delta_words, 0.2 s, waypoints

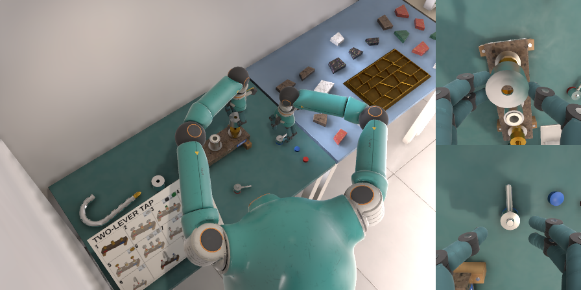R 265 1477 975, 0 100 0, 66 0 -75, 50, tips 0 -34 146, 12 33 147, -12 33 147. L 78 1373 973, 0 100 0, 47 0 -89, 41, tips 0 29 145, 12 -29 146, -12 -28 146. Base. Camera 1545, 1 85 53, 100 -1 0

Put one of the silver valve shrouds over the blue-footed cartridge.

R right 0 open 1t500500500i500500500m500500500 L right 1 down 8 away 1 tipaway 0 close 15t500485495i500513496m500513497 B500500500
